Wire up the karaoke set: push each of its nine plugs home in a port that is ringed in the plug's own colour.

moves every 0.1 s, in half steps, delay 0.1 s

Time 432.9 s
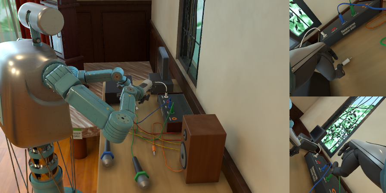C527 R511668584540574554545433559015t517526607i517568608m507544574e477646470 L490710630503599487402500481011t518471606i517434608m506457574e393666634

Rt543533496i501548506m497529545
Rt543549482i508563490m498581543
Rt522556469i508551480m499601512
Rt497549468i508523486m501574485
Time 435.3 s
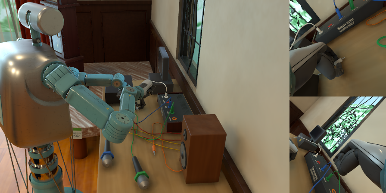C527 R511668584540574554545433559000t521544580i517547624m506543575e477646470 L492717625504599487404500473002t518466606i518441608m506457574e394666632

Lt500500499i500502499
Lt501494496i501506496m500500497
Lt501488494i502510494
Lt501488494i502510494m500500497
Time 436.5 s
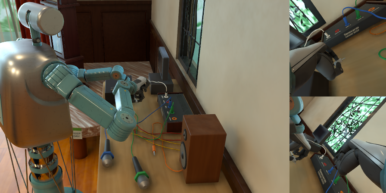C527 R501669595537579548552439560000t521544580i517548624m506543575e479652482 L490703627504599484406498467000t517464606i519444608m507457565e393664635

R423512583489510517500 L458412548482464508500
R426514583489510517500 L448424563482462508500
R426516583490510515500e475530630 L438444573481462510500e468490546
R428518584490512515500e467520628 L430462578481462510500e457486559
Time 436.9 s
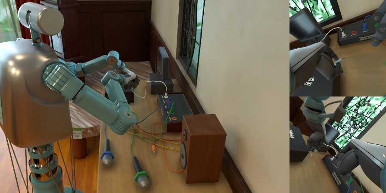C527 R486672612531587539563451560000t521544580i517548624m506543575e478663508 L481686637505596472418488444000t517464606i519444608m507456563e390662642

R426520583488512514500e458514625 L424476582481462510500e449490557
R426520583488510514500e448508617 L421484580482462508500e444500545
R427522581490510515500e442502607 L417490573482464508500
R429528580491510516500e437496600 L411494568481464510500
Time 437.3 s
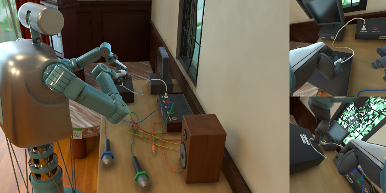C527 R468677631523593529573464558000t521544580i517548624m506543575e466666539 L463680655509591460439473425000t517464606i519444608m507456563e377661655

R429534580491510516500e442484591 L406500561481462510500
R431540577492508511500e457466584 L399504552482462508500
R440542565494504506500e473460567 L396510541482464508500
R453542550e481464549 L393518531481464510500e406506522
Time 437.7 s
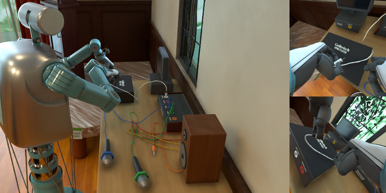C527 R455684645517596522579473555000t521544580i517548624m506543575e458663553 L445680665515586452460461417000t517464606i519444608m507456563e366664658

R468538535e487472532 L396530521481462510500e390490527
R478530524502500501500e491480520 L400542512479462509500e393496513
R489518512e496490512 L428566500479464509500e423518486
L459586487482464508500e455532469
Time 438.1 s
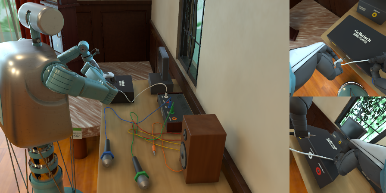C527 R449691652517596522579473555000t521544580i517548624m506543575e454656562 L423690669525579444489445417000t517464606i519444608m507456563e342665661

L492590482485470508500
L510580482490478506500
L519560490
L519540494
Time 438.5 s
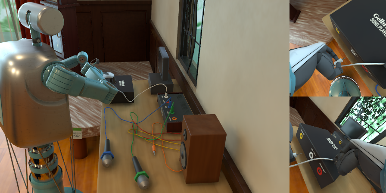C527 R449691652517596522579474555000t521544580i517547624m506543575e455656562 L423705666531576443504439421000t517464606i519444608m507456563e340670655

L512520499500500500500
hold
hold
hold
L509498500500498509500
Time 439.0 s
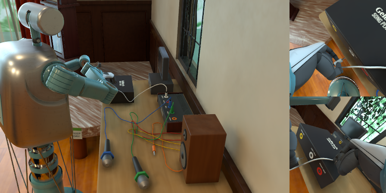C527 R449691652516596522579474555000t521544580i517547624m506543575e455656562 L425708665531576443504438421000t517464606i519444608m507456563e342672654

R499502497 L519496503498496520500
R497510489e509498496 L525494504496496525500
R494518478499500502500e516496491 L523494503497496523500
R492520482e511500492 L520494502499498515500t504482490m500499499
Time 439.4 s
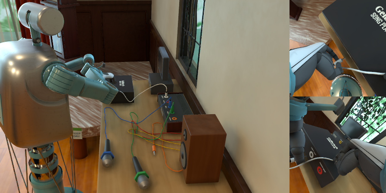C527 R449692651516596522579474555000t521544580i517548624m506543575e455656561 L428708666524578442513438422000t517464606i519444608m507456563e350671655

R492524489 L515498501
R494530494 L512500502
R496534495i501494498 L512500502
R496534495i501493498
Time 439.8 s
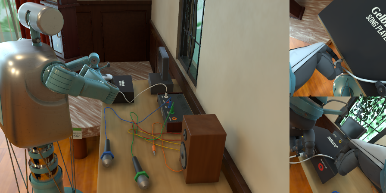C527 R447693649517596524579473555000t521544580i516553626m506543575e457656560 L431707666519579442518439423000t517464606i519444608m507455562e357669656

Ri502491497
Ri502489497
Ri502487496
Ri502486495
Ri502485495 L506500501t504480488i505520486
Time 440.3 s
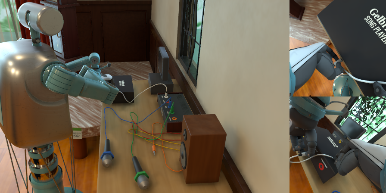C527 R447693649518595524579472554000t521544580i516554626m506543574e456656560 L432707666520579442518439423000t518464606i519444608m507455562e358669656

Ri503485495 L512500502t504479487i505520485
Ri503484494 L517498502
L517498502
Ri502484494 L515498501
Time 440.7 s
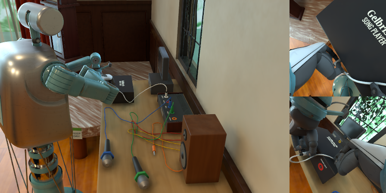C527 R447693649518595524579471554000t521544580i517552626m506543574e456656560 L433707666519579442518439423000t517463605i519444608m507455562e359669656

Ri502482493 L518496501
Ri503481493 L521496500
L523496499
Ri500483493 L522496498
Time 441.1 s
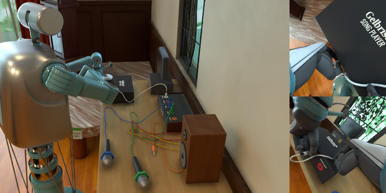C527 R447693649518595524579471554000t521544580i519549625m506543574e457656560 L435707666519579442519439423000t517463605i518443608m507455562e361668655

hold
R498530495i503483493 L512496499
R500524496 L500500500
R503512495i503485493e504494500 L496502500
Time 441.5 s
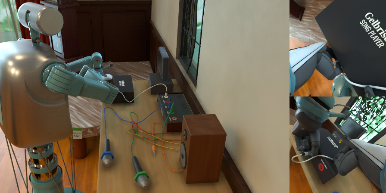C527 R447693650517595524579472554000t521544580i517546624m506543574e456656560 L435707666519579442518439423000t516463605i518443608m507455562e361668655

R507498495i503485493e516480504
R507492495e515476506 Lt503480486i505521485
Ri502491495e510484503
Ri500501500
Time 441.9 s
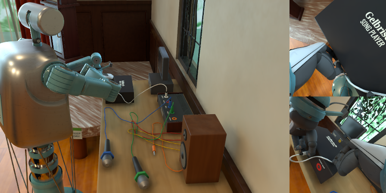C527 R448692649516596522580474555000t521543581i519537620m506543574e459652561 L435707666520579442517439423000t517463605i519443608m507455562e360668655

Ri499505502
Ri499507503
Ri498508504
Ri499507503
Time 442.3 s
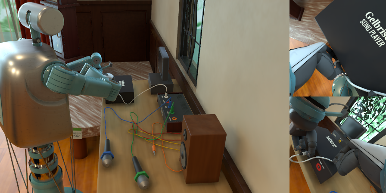C527 R448692649516596522580475555000t521544580i518544623m506543574e459652561 L435707666519579442518439423000t517463605i519444608m507455562e360668655

hold
hold
hold
R507484490501504498500 Lt502483490i504517489
R515466481500508496500 Lt501493497i502507497
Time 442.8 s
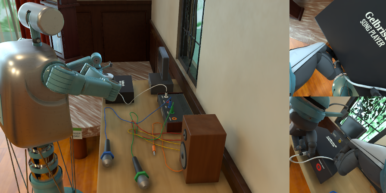C527 R448691648516596522580474555000t521544580i518548625m506543574e460652561 L435707666519579442518439423000t517463605i519444608m507455562e360668655

R526448469501512494500e531466497 Lt500501500i500501500
R534440457499514493500e541456492 Lt500501500i499499500
R544434444498518492500e544462483 L500500500t500502499i499499499
R550436434499520490500e541474474 L497498501t500502499i500498499
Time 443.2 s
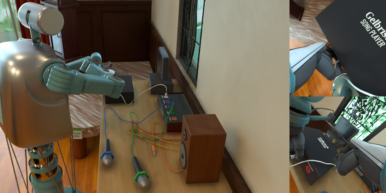C527 R453682643521595521582471549000t521544580i518548625m506543574e465646560 L434707667520579442518439423002t517465606i518442609m507455562e360668655

R553440427499520490500e545478467 L493490508t500505500i499495499m500500501
R558446422499520490500e546478461 L490482515t500503501m500501504
R561454421499520490500e555440461 L481472522503502499500t500503501i499495500m500502507
R563460418499520490500e562390461 L475464525509506496500t501502501m500502507e471478525
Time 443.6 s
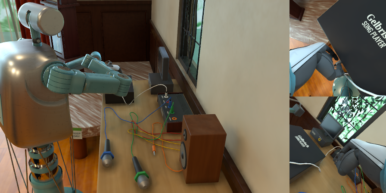C527 R464669628530594517586465538000t521544580i518548625m506543574e474641553 L433705668519579442518439423008t517469606i518437608m507455564e359668656

R564466414499522490500e555376457 L472462522521518491500t501503500i500497500m500500506e452480526
R568474412499522490500e543392450 L470466518534528484500t500503500i500498500m500500505
R568480412499522490500e535416444 L467472511539534482500
R568486412499520490500e528434440 L465474511542536482500
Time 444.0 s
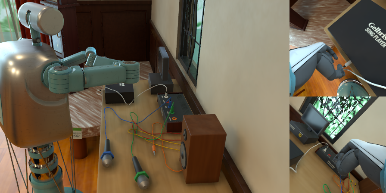C527 R480661608540591512588458524000t521544580i518548625m506543574e487616541 L427697673519587454501453412013t517473606i517433608m507457573e346664662

R565490413498520492500e525450436 L469470506542536482500
R567494414498520492500e519462435 L478464504540534481500
R568498412499522490500e518472433 L494460499540534481500
R568500412501522489500e515480431 L510458499542534482500
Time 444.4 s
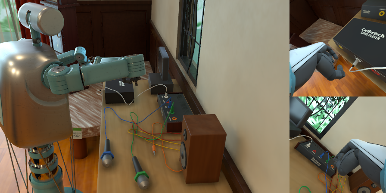C527 R492660592546588506587453513000t521544580i518548625m506543574e491609530 L422692675521594474476479405013t517473606i517433608m507457574e334661663

R567502414499520490500e514492428 L518462496541534483500
R569500414499520490500e511496422 L524462497539534482500
R567502414499520490500e507502420 L526466494540536481500
R565500413499520490500e503502420 L528464495543536480500
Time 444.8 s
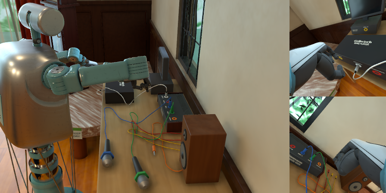C527 R507659573553585498585447500000t521544580i518548625m506543574e493606515 L425684675530595495453511413013t517473606i517433608m507457574e328658664

R565502413499520490500e499504422 L528470495542534482500
R569502414499520488500e495504425 L529470497540534481500
R568502412501520489500e491504425 L528470495540534481500
R567500414501520489500e488502430 L527468496540534481500
